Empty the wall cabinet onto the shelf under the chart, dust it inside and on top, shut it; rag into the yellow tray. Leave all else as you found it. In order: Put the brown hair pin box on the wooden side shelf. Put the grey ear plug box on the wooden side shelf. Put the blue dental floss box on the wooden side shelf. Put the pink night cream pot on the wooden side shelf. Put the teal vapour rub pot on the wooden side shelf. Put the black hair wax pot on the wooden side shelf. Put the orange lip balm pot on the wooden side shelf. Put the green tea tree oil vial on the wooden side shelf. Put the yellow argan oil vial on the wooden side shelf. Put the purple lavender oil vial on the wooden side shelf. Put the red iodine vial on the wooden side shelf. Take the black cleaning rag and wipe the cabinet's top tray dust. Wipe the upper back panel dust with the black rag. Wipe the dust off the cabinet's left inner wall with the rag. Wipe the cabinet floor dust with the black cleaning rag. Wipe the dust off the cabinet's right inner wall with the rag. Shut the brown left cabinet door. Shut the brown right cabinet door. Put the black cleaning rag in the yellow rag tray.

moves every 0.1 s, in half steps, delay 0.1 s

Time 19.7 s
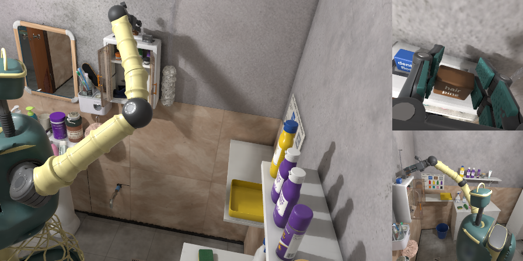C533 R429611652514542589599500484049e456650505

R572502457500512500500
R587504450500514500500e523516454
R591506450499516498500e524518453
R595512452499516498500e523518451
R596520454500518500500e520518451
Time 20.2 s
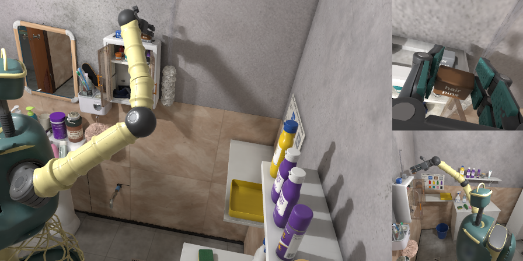C533 R449612641525542587596500473049e461653493

R596528456500518500500e520522454
R595536462500518500500e520524458
R590546470500518500500e520526461
R588554473500518500500e520528465
R586564477498518501500e521532470
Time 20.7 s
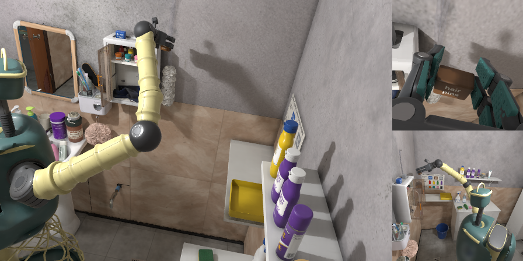C533 R475621629538542582591500458049e467660481

R582570482498518501500e520532475
R579574489500518500500
R577578493500518500500
R574576492499516498500
R576576491499516498500
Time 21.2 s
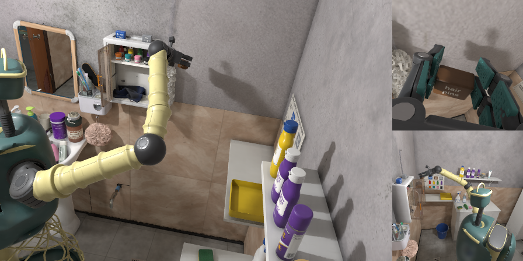C533 R498641625551542575582500443049e473669474

R574578489500516500500
R574578489500516500500e517538493
R576578491500516500500e518538498
R576576491500518500500e516536499
R576576491500518500500
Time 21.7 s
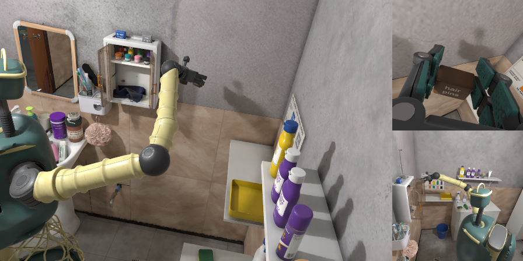C533 R519662622562542566573500431049e477679471

R574576492500516500500
R576578491500516500500
R574578489500516500500
R573576491499516498500
R576576491499518498500
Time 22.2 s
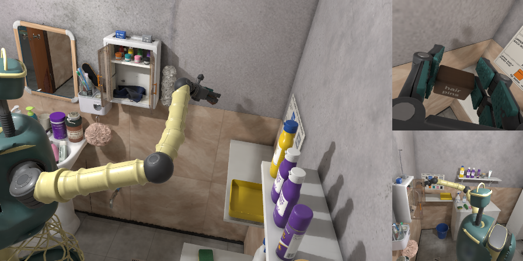C533 R541684619572543555561500421049e481688472

R576576491502518499500
R574578492502516499500e512540518
R573578491500516500500e512542521
R576578491500516500500
R574576492499516498500
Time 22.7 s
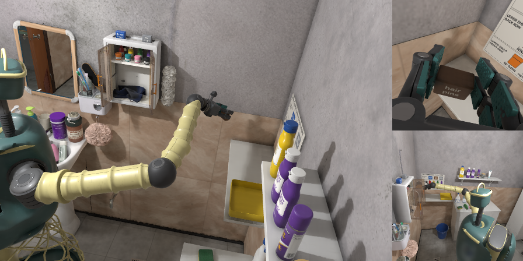C533 R562705616579543543548500412049e484698476

R573574491499518498500
R573576491500518500500
R574576492502516499500
R575576494502516499500
R576574496500516500500
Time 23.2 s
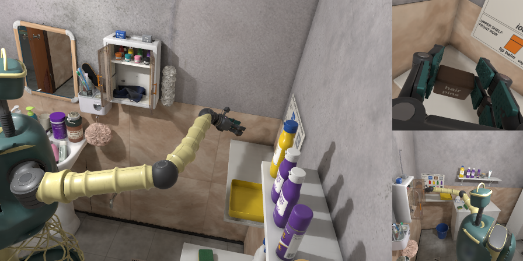C533 R583727613585543530533500406049e486707486

R578574499499518498500
R577574504499518498500
R577570507500516500500
R573566509502514499500
R560558508501514497500
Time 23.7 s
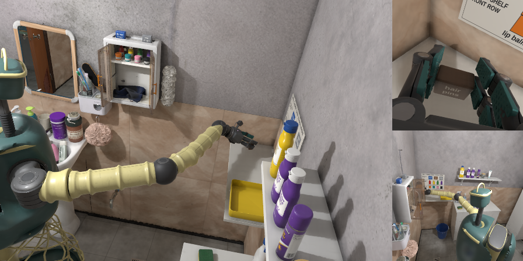C533 R605748612589543516518500402049e484718505

R543550508499510498500
R522536505
R506528501502502499500
R499522498
R497522502
